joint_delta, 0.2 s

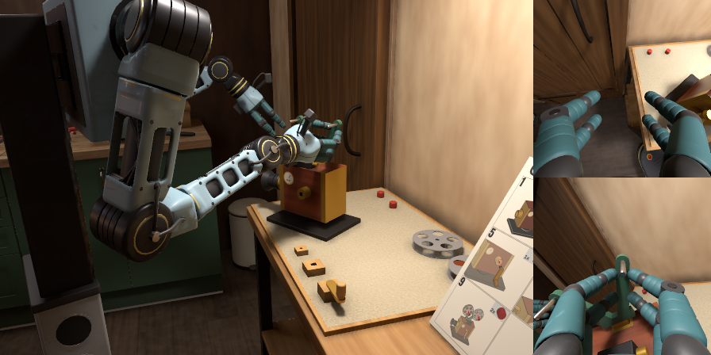R joints -23 -1 -23 122 -37 -13 146, 488 -62 229, 97 24 -1, 20 -85 -48, 12, tips 19 -13 131, 19 15 131, -19 15 131, -19 -13 131. L joints 11 42 -12 121 44 -75 96, 521 222 208, 58 -28 -76, -42 -91 1, 57, tips 19 37 131, 19 -37 131, -19 -37 131, -19 37 131. Torso joints 827. Base. Camera -142 -835 456, 49 82 -31, 85 -52 -5

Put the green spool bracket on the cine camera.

R494491507489500517495488t500518492i500469483m500468483r500531482 L500500500501500499500501t500500500m500500500r500500500 B500500500
